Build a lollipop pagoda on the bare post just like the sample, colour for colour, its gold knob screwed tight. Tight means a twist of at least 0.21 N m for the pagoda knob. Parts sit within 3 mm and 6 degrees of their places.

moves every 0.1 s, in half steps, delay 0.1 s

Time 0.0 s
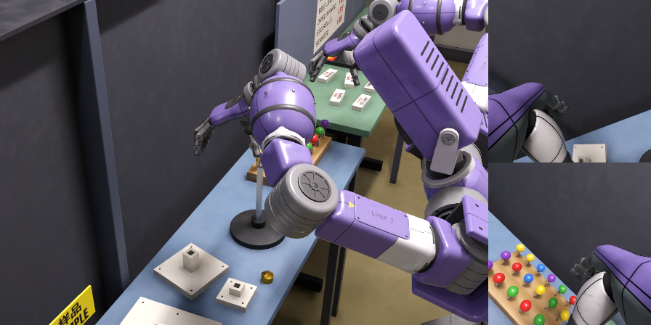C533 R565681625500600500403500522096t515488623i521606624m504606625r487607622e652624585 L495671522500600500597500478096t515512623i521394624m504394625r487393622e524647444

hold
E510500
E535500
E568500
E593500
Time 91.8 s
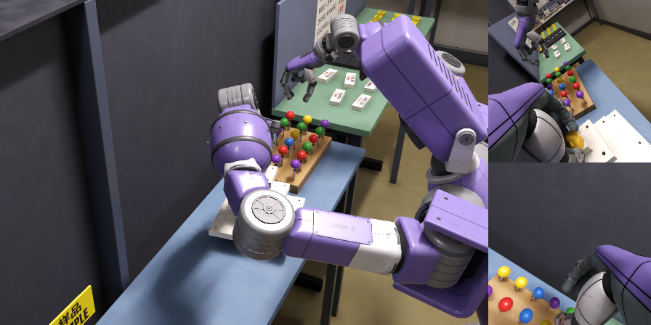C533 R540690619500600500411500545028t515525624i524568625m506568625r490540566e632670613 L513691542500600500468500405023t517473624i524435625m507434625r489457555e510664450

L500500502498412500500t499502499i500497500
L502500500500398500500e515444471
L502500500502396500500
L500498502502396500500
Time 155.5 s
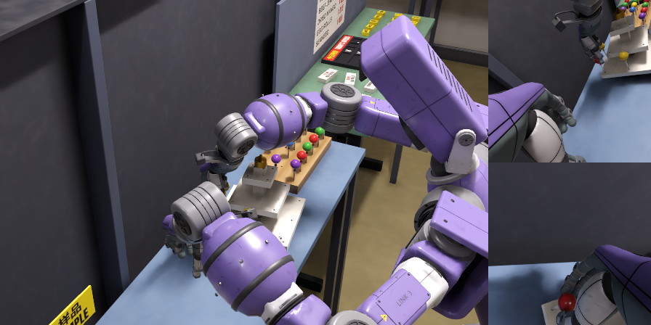C533 R487714529506598479458522588024t514527624i524566626m506566626r490542559e557667560 L478691457500600500539500408042t515482624i524425626m506425626r490459566e536672390

Rr500499505
Rt501498500r500499505
Rr500499504
R500486502
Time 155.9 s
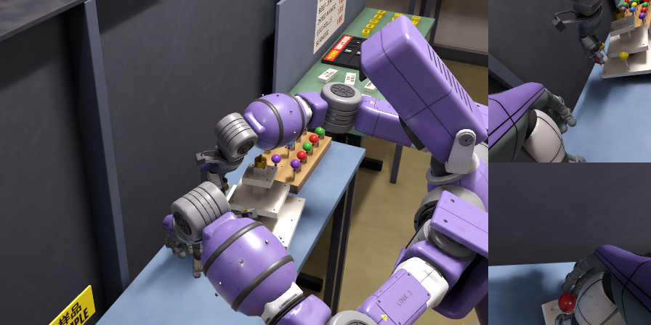C533 R487714529506598479458522588031t515524624i524570626m506570626r490540564e557667560 L478691457500600500539500408042t515482624i524425626m506425626r490459566e536672390

R503458506500498500500r500500502
R514432520500492502500
R527422540502486502500e530454548
R538422558505482503500
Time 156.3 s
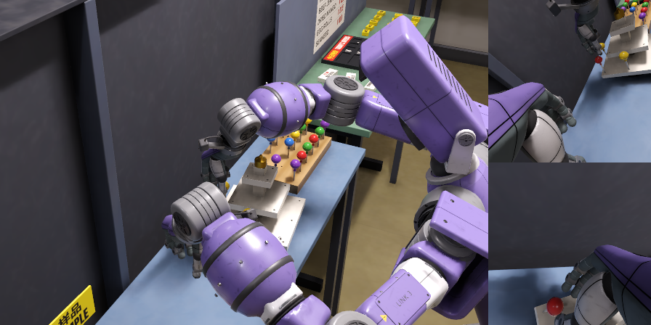C533 R489702534506598480453520586031t515524624i524570626m506570626r490540566e560661565 L478691457500600500539500408042t515482624i524425626m506425626r490459566e536672390

R544424568505478503500
R550438577505474503500t500501500i500498500m500498500
R551454587505472503500
R552480593505472505500
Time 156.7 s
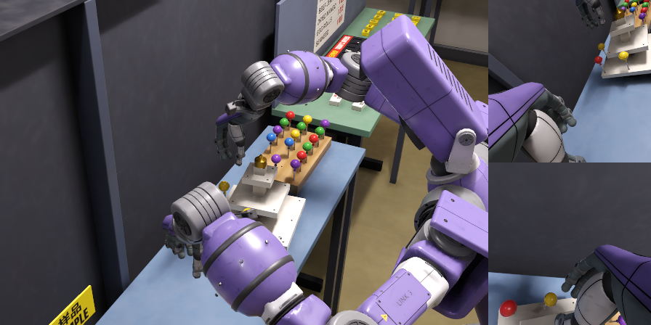C533 R499689549506599485438515577029t515524624i524568626m506569626r490540566e571656582 L478691457500600500539500408042t515482624i524425626m506425626r490459566e536671390

R554506590507472505500e578516588
R558528590507470503500e585524585
R561540583507470503500e590532578
R564548580507470505500e598542573
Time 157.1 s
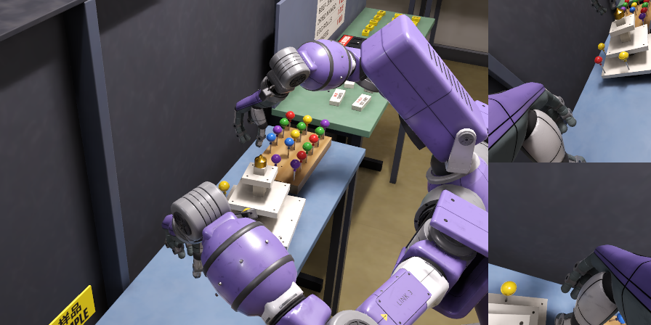C533 R511693568505599491422510562028t515525624i524568626m506568626r490540566e589661600 L478691457500600500539500408042t515482624i524425626m506425626r490459566e536671390

R567548572505470505500e602542562
R571550569505472503500e606542553
R572548565505472503500e610538540
R574550565505474503500e615538531
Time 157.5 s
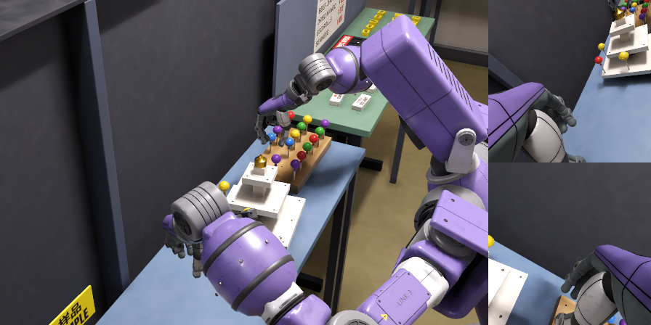C533 R525703583503600496411504545028t515525624i524568626m506568626r490540566e611669611 L478690457500600500539500408042t515482624i524425626m506425626r490459566e536671390

R576550566505476503500e621532522
R574546563505480503500
R566542554503484504500
R547532537502490502500
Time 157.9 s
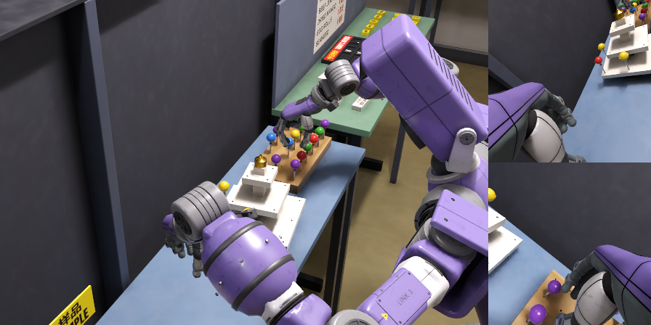C533 R540713595500600500405500531028t515525624i524568626m506568626r490540566e634675614 L478690457500600500539500408042t515482624i524425626m506425626r490459566e536671390

R521514517
hold
hold
R500500500
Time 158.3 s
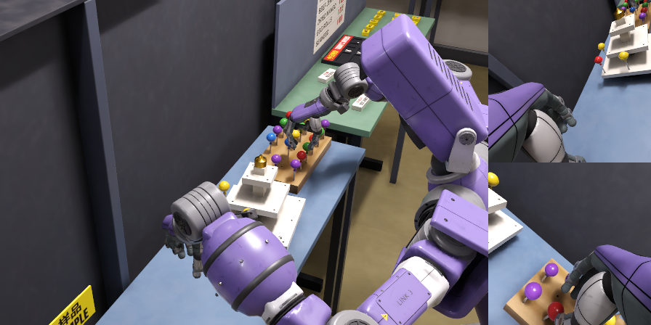C533 R543715598500600500404500529028t515525624i524568626m506568626r490540566e638676613 L478691457500600500539500408042t515482624i524425626m506425626r490459566e536671390

R500502500
R502512500
R502522498
R502528500
R500528500
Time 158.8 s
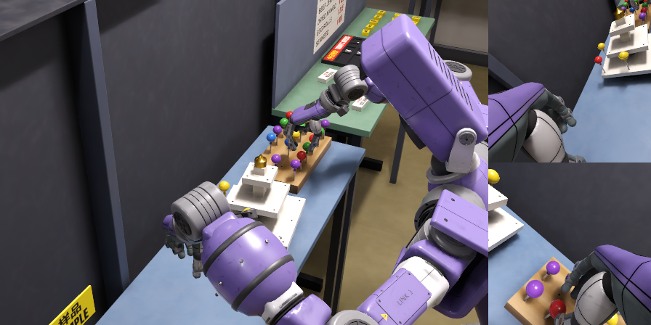C533 R543718597500600500404500529028t515525624i524568626m506568626r490540566e639677613 L478691457500600500539500408042t515482624i524425626m506425626r490459566e536671390

R500524500
R500518500t500502500i500496500m500496500
R500510500t500505500i500494500m500494500
R500506500i500493500m500494500
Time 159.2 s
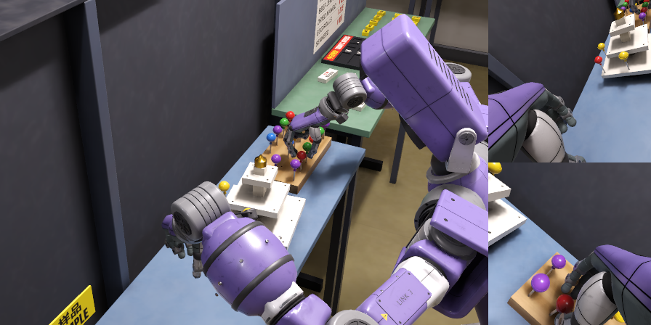C533 R543722597500600500404500529026t515526624i524566626m506566626r490540566e639678613 L478691457500600500539500408042t515482624i524425626m506425626r490459566e536671390

Rt500504500i500493499m500494499
Rt500501499i499498499m500498499
Rt500506499i499497499m500497499r500500499
Rt501510497i499496498m500496498r500500497
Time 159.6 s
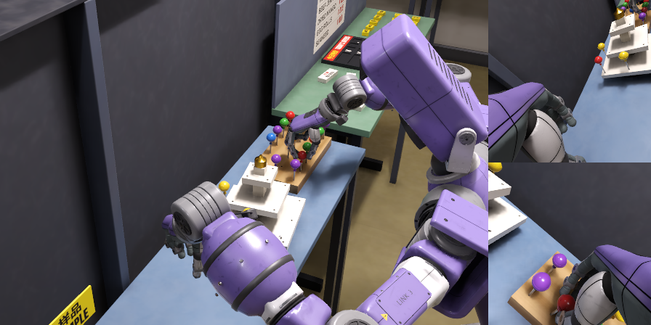C533 R543723597500600500404500529020t515527624i524562626m506562626r490540566e639678613 L478691457500600500539500408042t515482624i524425626m506425626r490459566e536671390

hold
Rt501510498i499495499m500495498r500500497
Rr500500497
hold
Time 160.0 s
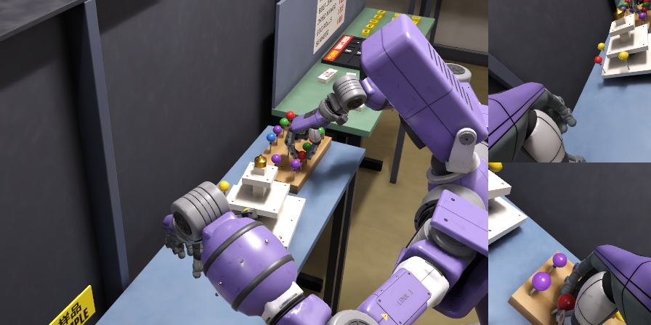C533 R543723597500600500404500529019t515529624i524562626m506562625r490541563e639678613 L478691457500600500539500408042t515482624i524425626m506425626r490459566e536671390

R500496500r500500497
R500474500
R502448498500498500500i499494498r500501497
R503430479500492500500
